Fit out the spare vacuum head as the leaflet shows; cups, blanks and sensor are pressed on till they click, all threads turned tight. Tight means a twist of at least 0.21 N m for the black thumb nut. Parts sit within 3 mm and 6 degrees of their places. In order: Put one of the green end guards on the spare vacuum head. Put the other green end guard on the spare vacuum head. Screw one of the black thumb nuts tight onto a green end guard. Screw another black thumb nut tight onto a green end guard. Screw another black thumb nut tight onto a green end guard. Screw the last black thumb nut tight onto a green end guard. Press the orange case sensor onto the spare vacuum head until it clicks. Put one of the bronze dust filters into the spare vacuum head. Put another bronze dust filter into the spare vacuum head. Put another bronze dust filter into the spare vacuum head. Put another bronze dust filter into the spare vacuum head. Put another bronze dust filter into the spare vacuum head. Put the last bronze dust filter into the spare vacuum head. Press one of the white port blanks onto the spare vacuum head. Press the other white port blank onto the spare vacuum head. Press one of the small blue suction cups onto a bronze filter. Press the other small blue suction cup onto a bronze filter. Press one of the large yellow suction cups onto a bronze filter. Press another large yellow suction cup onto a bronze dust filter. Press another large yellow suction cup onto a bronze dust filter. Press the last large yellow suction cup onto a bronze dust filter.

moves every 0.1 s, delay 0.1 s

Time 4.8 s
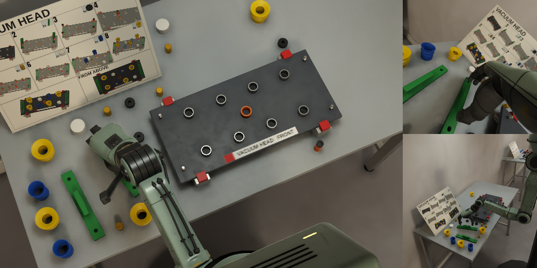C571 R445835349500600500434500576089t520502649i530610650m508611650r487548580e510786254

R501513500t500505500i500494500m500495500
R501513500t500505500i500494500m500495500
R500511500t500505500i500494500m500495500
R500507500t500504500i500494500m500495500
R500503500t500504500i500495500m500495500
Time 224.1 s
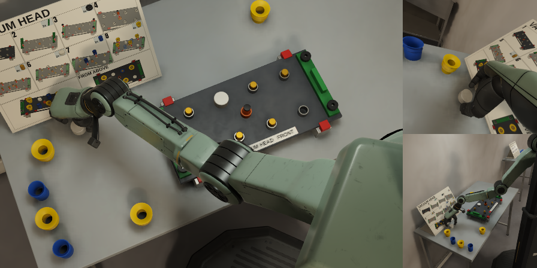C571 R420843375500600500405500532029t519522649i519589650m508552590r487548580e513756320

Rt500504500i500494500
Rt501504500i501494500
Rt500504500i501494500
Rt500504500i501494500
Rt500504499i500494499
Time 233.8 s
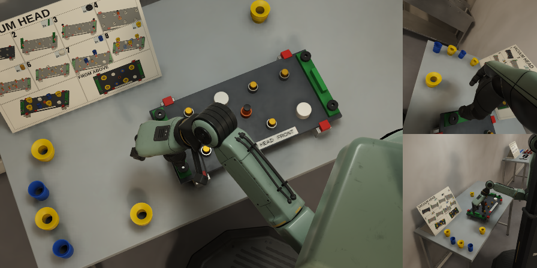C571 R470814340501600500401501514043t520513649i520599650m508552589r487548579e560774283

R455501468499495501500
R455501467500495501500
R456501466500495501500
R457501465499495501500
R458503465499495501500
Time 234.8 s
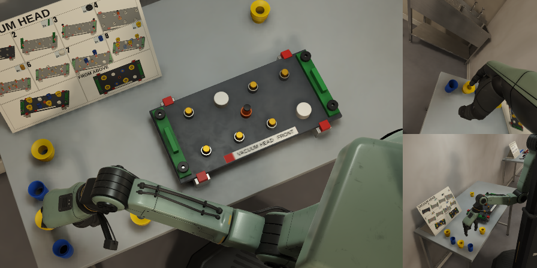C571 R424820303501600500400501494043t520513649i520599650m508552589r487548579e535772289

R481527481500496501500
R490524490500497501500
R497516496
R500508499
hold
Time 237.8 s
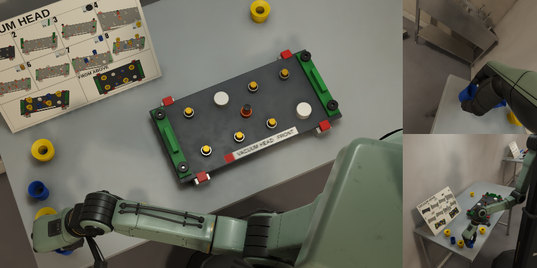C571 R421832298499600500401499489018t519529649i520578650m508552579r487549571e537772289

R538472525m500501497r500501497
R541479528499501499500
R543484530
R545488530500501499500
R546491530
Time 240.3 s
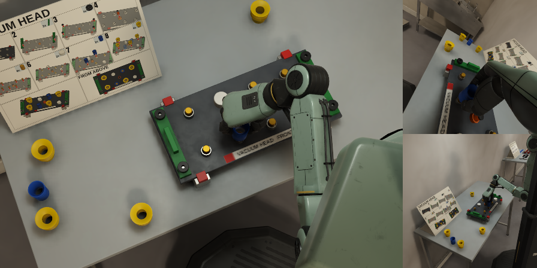C571 R523822364499600500400499497018t519529649i520578650m508553576r487551568e559774285

hold
R501502500
R501504501
R500506501
R500507500
R500508499
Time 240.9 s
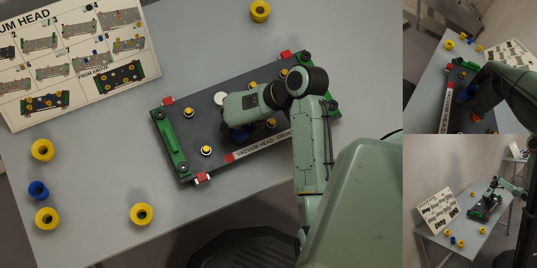C571 R523824364500600500400500497018t519529649i520578650m508553576r487551568e559774285

R500507500t504526493m500501500r500501500
R500507500
R500507500
R500508500
R500508500
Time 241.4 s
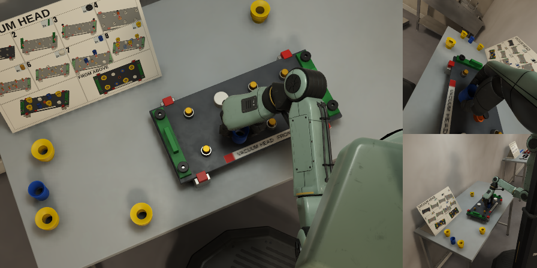C571 R523828364500600500400500497019t520529649i520578650m508554576r487551568e559774285

R500510500
R500511500
R500511500
R500513499500501499500
R500513500t501526493
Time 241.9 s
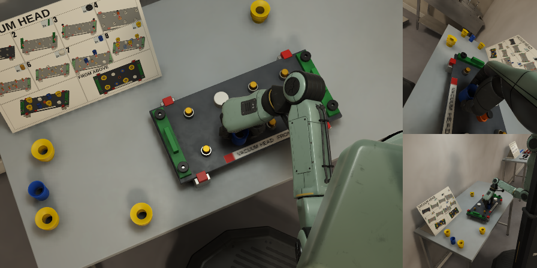C571 R523831364500600500400500497018t521529649i520578650m508554576r487551568e559774284

R500511500
R500506500
R500500500
R500498500
R500497500
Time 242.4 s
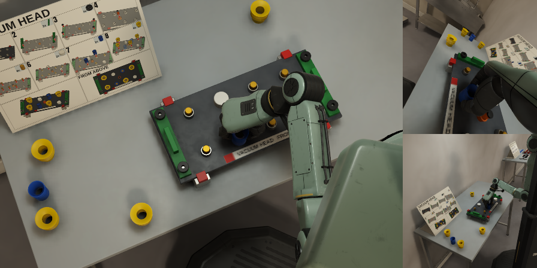C571 R523831364500600500400500498019t520528649i520578650m508554576r487551568e559775284

hold
hold
Rt501520495i503481494
R500499500t500507499i501493499
Rt500499500i500501500
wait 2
R500499501t500499500i500500499
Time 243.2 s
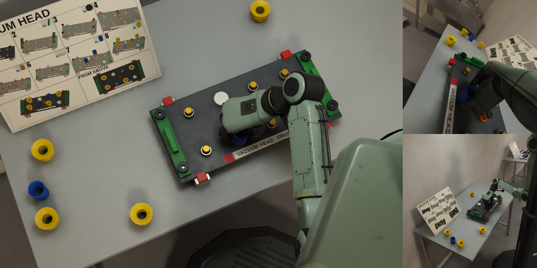C571 R523830364500600500400500498022t520526649i520580650m508554576r487551568e559774284

R500498500t500498500i500502500
R500496500t500494500i499509500m500499504r500499503
R501487499t500492500i499512500m500498508r500497507
R499477499t500491500i500512500m500498509r500497508
R490470497500501500500t500491500i500510500m499500507r500499507
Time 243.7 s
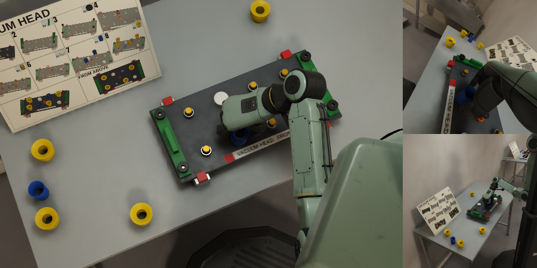C571 R523824364500600500400500498035t520518649i519592650m508552583r487549574e559774284

R478469494500502500500m499500505r500500505
R464478490500503500500t500498500m500500504
R454489487499503501500r500500502
R449496486499503501500
R449499486500504501500
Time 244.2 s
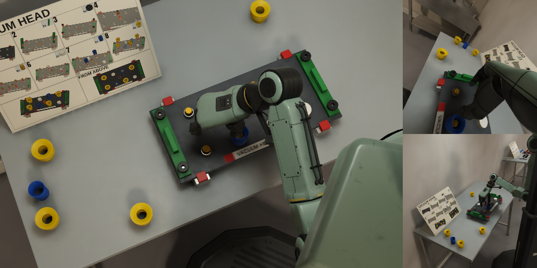C571 R503814359501600500400501503043t520513649i519598650m508552589r487549579e559774283

R449500486500504501500
R449500486500504502500
R449500486500504502500
R449500485500504501500
R448500486501504501500
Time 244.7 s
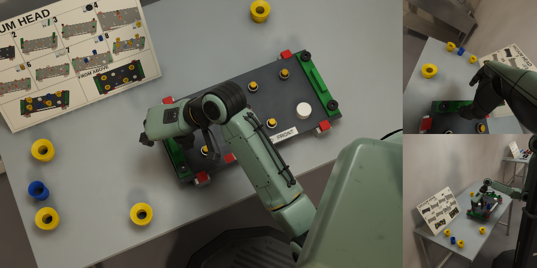C571 R475814351502600499401502511043t520513649i519598650m508552589r487549580e556774287

R448501486501504502500
R449500486500504502500
R449500486500504502500
R448500486500504501500
R448501486500504501500
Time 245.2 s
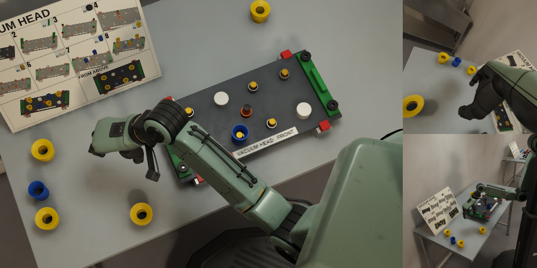C571 R446814344501600500402501519043t520513649i519598650m508552589r487549580e545773294

R449502486500504501500
R449503485500503501500
R449504486500503501500
R449507487501504501500
R450512487501504502500
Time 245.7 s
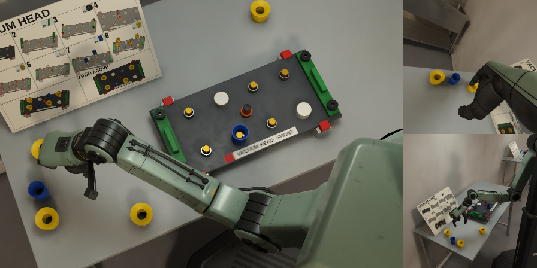C571 R418817336501600500403501526043t520513649i519598650m508552589r487549580e526768299

R453517487500504502500
R462523489500504501500
R472526492501503501500
R485524496
R494519499500501501500
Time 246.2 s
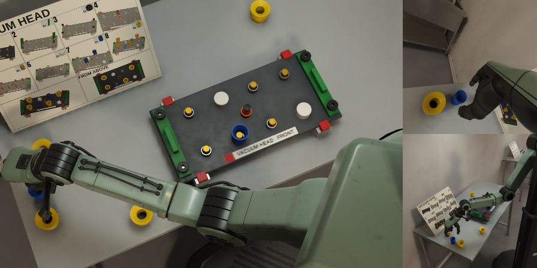C571 R399828331501600500405501531043t520513649i519598650m508552589r487549580e511761300

R499511501500501501500
hold
hold
hold
R500507500t500502500i500498500
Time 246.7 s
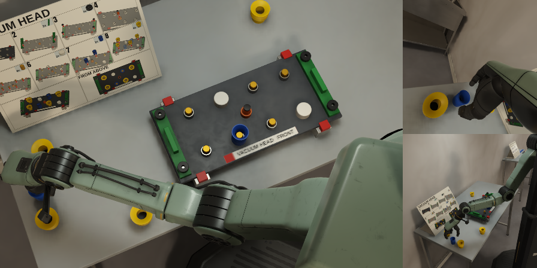C571 R399831331500600500405500532043t520513649i519598650m508552589r487549580e510761300

R501514500t500505500i500495500
R501517500
R500518500t500504500i500495500
R500517500t500504500i500495500
R500515500t500504500i500495500
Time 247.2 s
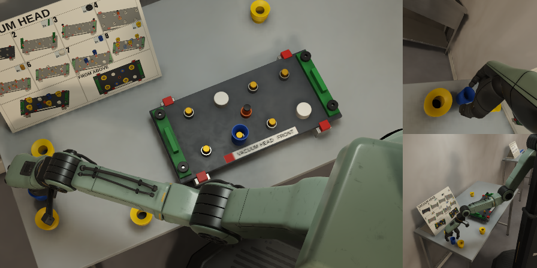C571 R399840331500600500405500532034t520519649i519591650m508552589r487549580e508759301

R500511500t500504500i500494500
R501507500t500504500i500494500
Rt500505500i500494500
Rt500505500i501494500
R500500500t500505500i501494500
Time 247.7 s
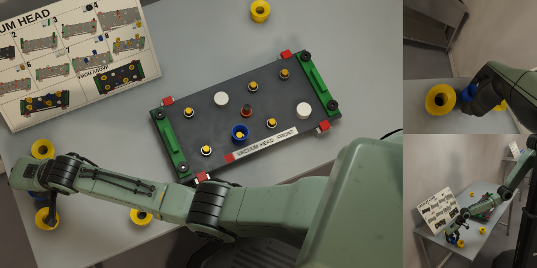C571 R399843331500600500405500532023t520526649i520583650m508552589r487549580e507759301

Rt500505500i501494500
Rt500505499i500495499
Rt501514496i502487496m500500497r500500498
Rt502523494i503478493m500500496r500500496
Rt502526493i504475492
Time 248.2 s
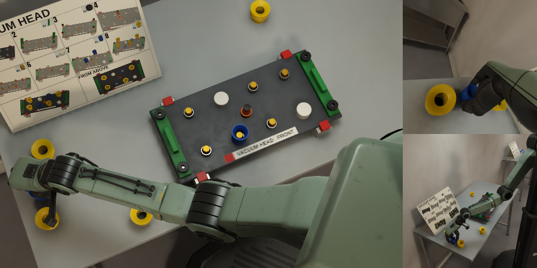C571 R399844331500600500405500532018t519528648i521579650m508552587r487549577e507759301

Rt503526493m500500496r500500496
Rt503526493m500500496r500500497
R500497500m500500496r500500497
R502487501m500500496r500501497
R505476502
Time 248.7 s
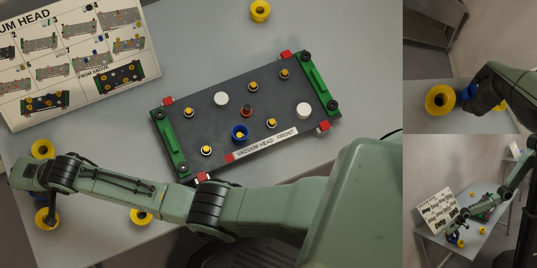C571 R399841332500600500405500532018t519529648i521579650m508552581r487549572e508760301

R512469506m500500496r500501497
R519467510
R527469514t504526493m500501497r500501497
R536472519
R543477523
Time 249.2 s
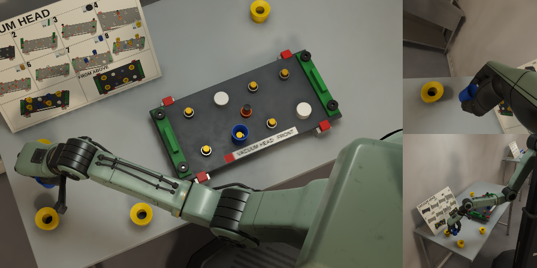C571 R412824338499600500405499532018t519529648i521579650m508553576r487551568e522766299

R546482524
R547486524
R548490525
R548493526
R549495526
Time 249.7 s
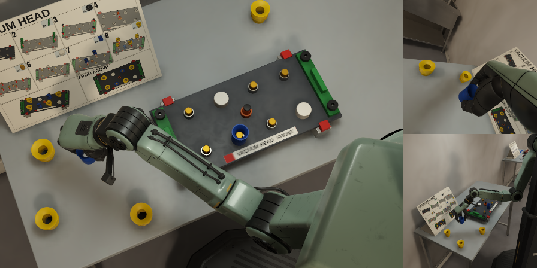C571 R438817351499600500405499532018t519529648i521579650m508553576r487551568e539772298

R549496526
R549498526
R549499526
R549500526
R549501526
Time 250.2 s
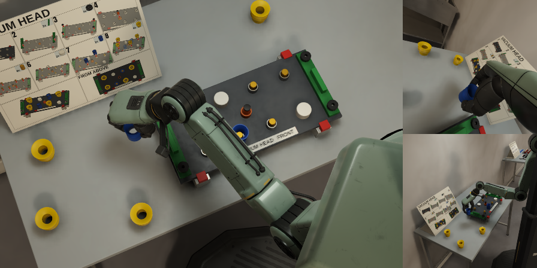C571 R465815364499600500405499532018t519529648i521579650m508553576r487551568e550774294

R549500526
R550501526
R550501526
R549500526
R549500526
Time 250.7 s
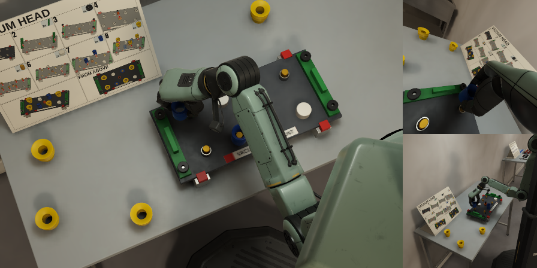C571 R492815378499600500405499532018t519529648i521579650m508553576r487551568e554774294

R549501527
R549501527
R549501526t505526493m500501500r500501500
R549501526
R546504525
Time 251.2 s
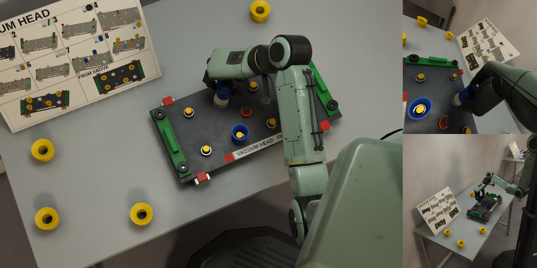C571 R519816391499600500405499532019t520529649i521579650m508554576r487551568e557773302

R541508522
R530512516
R517514509
R507511503
R502505501
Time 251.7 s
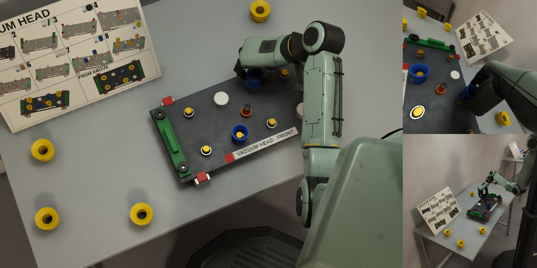C571 R533822398500600500405500532019t520529649i521579650m508554576r487552568e560772308

hold
hold
hold
R500501500
R500504500
R500506500
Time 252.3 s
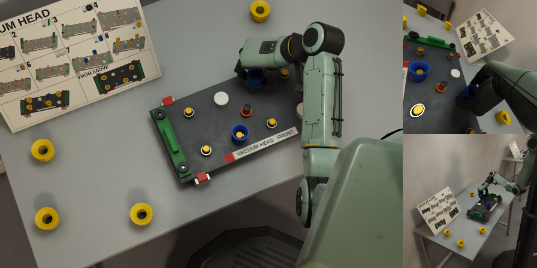C571 R533823399500600500405500532019t520529649i521579650m508554576r487552568e560772308

R500507500
R500507501
R500508500
R500507500
R500507500
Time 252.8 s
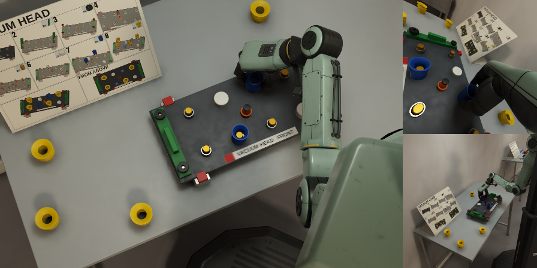C571 R533827399500600500405500532019t520529649i521579650m508554576r487552568e560772308

R500507500
R500508500
R500510500
R500512500
R500512500
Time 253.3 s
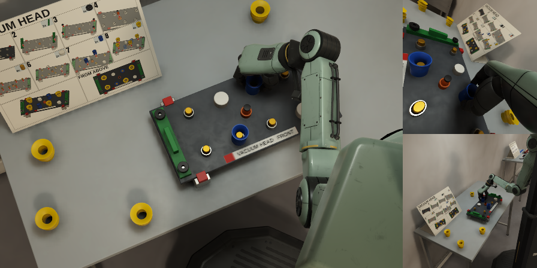C571 R533831399500600500405500532019t521528649i521578650m508554576r487552568e560771308

R500515499
R500514500t501526493
R500513500
R500507500
R500500500
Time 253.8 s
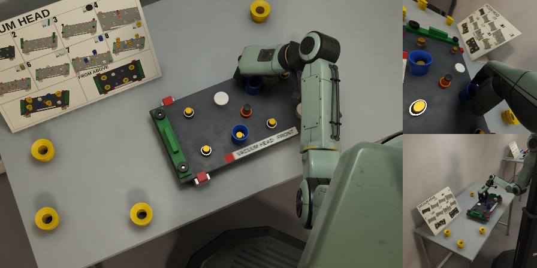C571 R533831399500600501405500532019t521529648i521578650m508554576r487552568e560772308

R500498500
R500497500
R500497500
hold
R500497501
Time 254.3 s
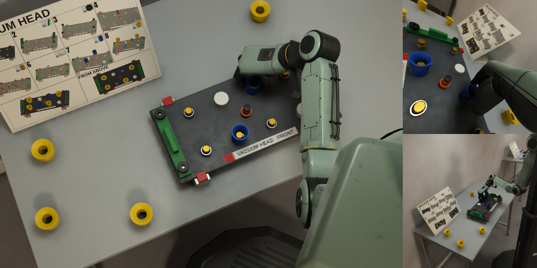C571 R533831399500600500405500532019t521528649i521579650m508554576r487552568e560772308

hold
Rt501520495i503481494
R500498500t500507499i501494499
Rt500499500i500501500
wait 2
Rt500500499i500501500
R500500500t500498500i500503500
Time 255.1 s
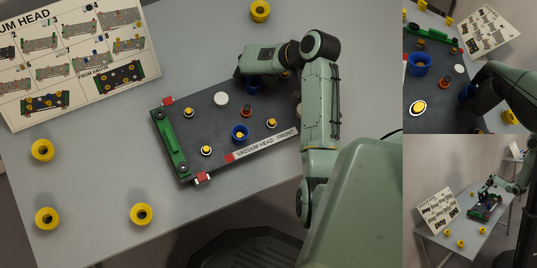C571 R533830399500600500405500532023t521526649i521581650m508554576r487552568e560772308

R500499500t499494500i499509500m500499504r500499503
R501497500500501500500t499491500i499511500m500498508r500499506
R504490503500504500500t499490500i499511500m500498509r500499506
R509483508500508500500t499490500i499510500m499500507r500499506
R512483521500513500500t500490500i500510500m499500505r500499505
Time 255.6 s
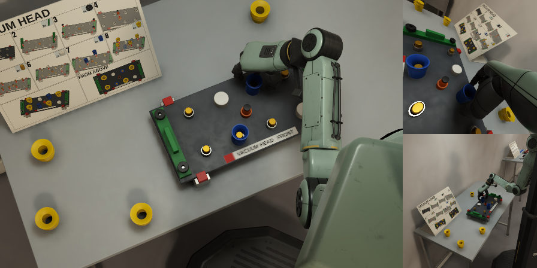C571 R535826400500600500408500538041t520514649i519595650m508552585r487550575e560772308

R512488534500517500500t500494500i500508500m500500504r500498505
R510493543500518500500t500498500
R507497545500518500500
R503499546500519500500
R502499545501519499500
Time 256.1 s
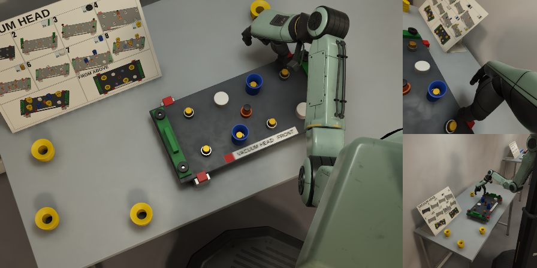C571 R540822423499600499426500567050t519509649i519603650m508552589r487548579e561768321

R502500545501518499500
R501501545501518500500
R500502546501519500500
R499505545501519499500
R498510541502518499500
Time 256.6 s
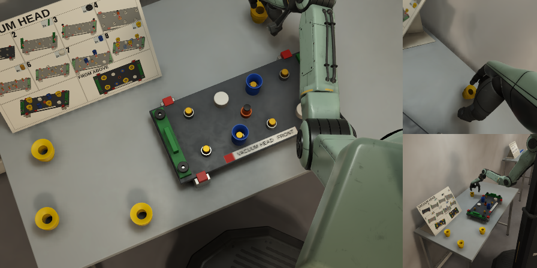C571 R541823448500600498453501588050t519509649i519603650m508552589r487548579e559759338

R498514535502516499500
R499516523502512500500
R500516512502508500500
R500511503501504499500
R500504500
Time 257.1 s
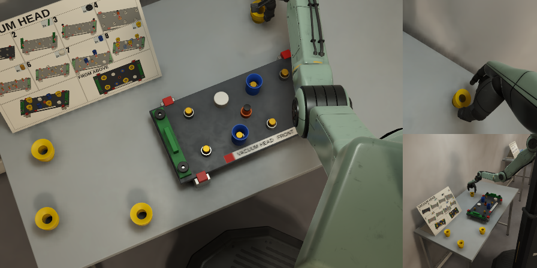C571 R541831459500600499472501596050t519509649i519603650m508552589r487548579e557752349

hold
hold
R500505500t500502500
R500510500t500506500i500497500
R500513500
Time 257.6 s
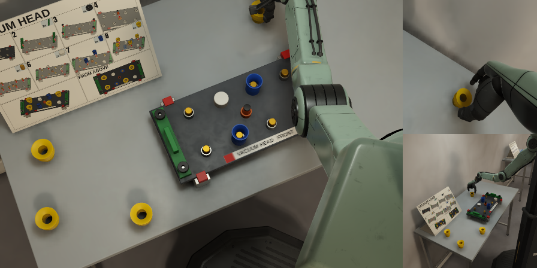C571 R541833459500600500472500596047t519511649i519603650m508552589r487548579e556751349

R500513500t500505500i500497500
R500512499t500504500i500496500
R500510499t500504500i500496500
R500508500t500504500i500496500
R500505500t500504500i500495500
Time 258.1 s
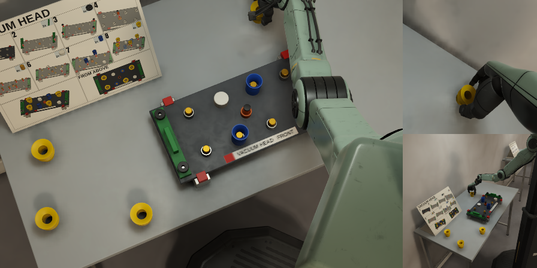C571 R541839459500600500472500596037t519518649i519597650m508552589r487548579e556748352

R500503500t500503500i500495500
Rt500503500i500495500
Rt500503500i500494500
Rt500504500i500494500
Rt500504500i500494500
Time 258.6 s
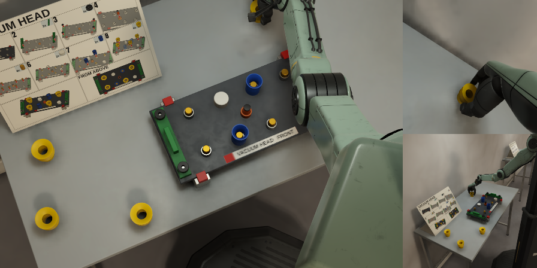C571 R541840459500600500472500596030t519522649i519589650m508552589r487548579e556748353

Rt501505499i501494499
Rt501515497i502484496m500500497r500501497
Rt502525494i504474493m500500496r500500496
Rt503528493i504473493
Rt503529493i504473493m500500496r500500497
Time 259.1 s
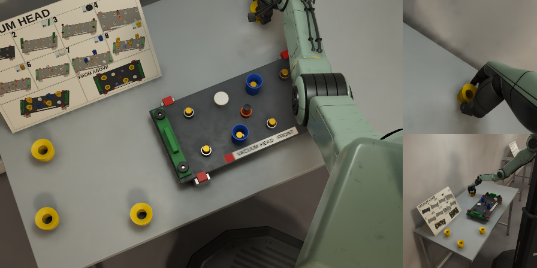C571 R541840459500600500472500596027t519524648i520586650m508552586r487548576e556748353

R500497500m500500496r500500497
R500488499m500500496r500500497
R501478497m500500496r500501497
R503474491m500500496r500501497
R504474486
